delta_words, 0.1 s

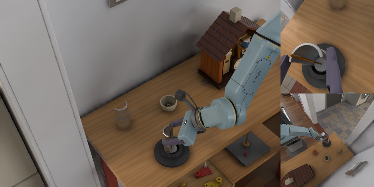R 14 976 784, -78 57 26, 32 -1 95, 61. Camera 1080, -6 72 69, 100 9 0

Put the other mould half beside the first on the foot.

R left 2 up 15 away 2 cw 2
